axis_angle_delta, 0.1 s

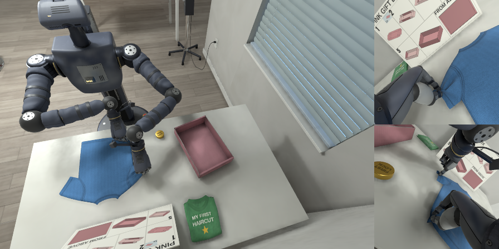R 450 100 802, 5 0 -100, 99 10 5, 0, tips 15 37 124, 17 50 125, 6 43 64, -10 41 57, -22 41 52. L 654 158 806, 2 0 -100, -100 2 -2, 0, tips 15 -37 124, 17 -50 125, 6 -43 65, -10 -41 57, -21 -40 52. Base. Camera 955 269 1677, -50 18 -85, 27 96 5

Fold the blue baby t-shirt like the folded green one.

right position: 0.0 -0.2 0.7; rotation: 0.05 -0.73 -0.69 0.1; thumb: 0.6 3.9 -2.1; index: 0.9 -3.8 -2.5; middle: 0.0 0.0 -0.1; ring: -0.1 0.0 0.0; little: 0.0 0.0 0.0
left position: -0.1 -0.6 1.5; rotation: 0.27 -0.72 -0.64 0.1; thumb: 0.6 -3.9 -2.2; index: 0.9 3.9 -2.6; middle: 0.0 0.0 -0.1; ring: 0.0 -0.1 -0.1; little: 0.0 0.0 0.0
base: 0.0 0.0 0.0
